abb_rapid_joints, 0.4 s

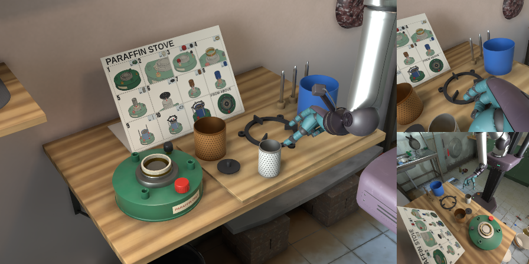R joints 15 55 15 136 5 -66 46, 481 31 153, 53 49 -70, 68 -74 0, 54, tips 15 0 124, 15 94 126, 6 43 74, -10 40 66, -21 39 60. Torso joints 805. Base. Camera -318 747 868, 73 -40 -56, -51 -86 -4
MoveAbsJ [14.8,54.5,15.1,135.9,5.4,-66.1,46.2], vmax, fine, tool0;
g_MoveTo 53.5;
Set_thumb [15.5,0.2,124.5];
Set_index [14.6,94.0,125.9];
Set_middle [6.1,43.4,74.3];
Set_ring [-9.8,40.1,66.4];
Set_little [-21.5,39.0,59.8];
Set_torso [805.5];
Set_base [0.0,0.0,0.0];

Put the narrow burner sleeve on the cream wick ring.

MoveAbsJ [11.7,60.9,15.8,130.1,8.1,-67.3,45.2], vmax, fine, tool0;
g_MoveTo 46.7;
Set_thumb [15.1,4.4,124.5];
Set_index [14.6,91.1,125.9];
Set_middle [6.1,43.4,73.8];
Set_ring [-9.9,40.8,66.1];
Set_little [-21.2,38.8,60.1];
